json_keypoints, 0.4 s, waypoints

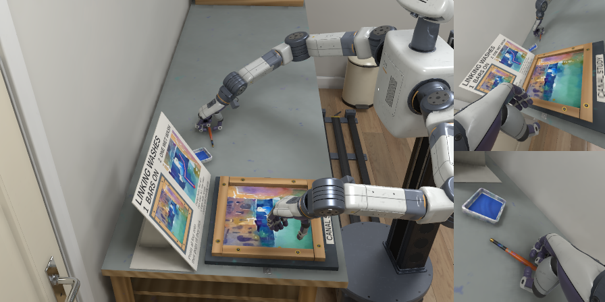R 701 -247 826, 0 0 -100, 100 6 0, 10, tips 17 29 106, 18 65 108, 6 44 74, -10 40 66, -22 39 59. L 537 462 1003, 0 0 -100, -57 82 0, 40, tips 15 -19 124, 21 -74 125, 4 -74 125, -12 -75 122, -27 -77 109. Base. Camera 788 1311 1934, -8 -79 -61, -99 10 -1
{"right": {"points": [701.6, -247.4, 945.6, 686.2, -248.4, 825.6, 716.5, -246.6, 825.5], "thumb": [17.3, 28.9, 106.0], "index": [17.7, 65.0, 107.5], "middle": [6.2, 43.5, 74.1], "ring": [-10.0, 40.0, 65.8], "little": [-21.5, 39.4, 59.4]}, "left": {"points": [537.7, 461.0, 1123.0, 520.2, 486.2, 1003.2, 554.7, 436.8, 1002.9], "thumb": [15.3, -19.0, 124.4], "index": [20.9, -74.0, 125.3], "middle": [3.9, -74.4, 125.3], "ring": [-12.4, -75.1, 122.1], "little": [-27.4, -76.7, 108.8]}, "base": [0.0, 0.0, 0.000]}

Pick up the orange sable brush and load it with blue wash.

{"right": {"points": [701.4, -247.4, 933.4, 686.3, -248.2, 813.4, 716.5, -246.5, 813.4], "thumb": [17.2, 28.7, 106.0], "index": [17.0, 65.2, 107.8], "middle": [5.9, 43.7, 74.4], "ring": [-10.2, 40.2, 66.2], "little": [-21.3, 39.5, 59.5]}, "left": {"points": [537.6, 461.1, 1123.0, 520.0, 486.4, 1003.2, 554.7, 436.7, 1002.9], "thumb": [14.9, -18.2, 124.4], "middle": [3.9, -74.8, 125.3], "ring": [-12.4, -75.1, 122.0], "little": [-27.3, -76.2, 108.8]}, "base": [0.0, 0.1, 0.000]}
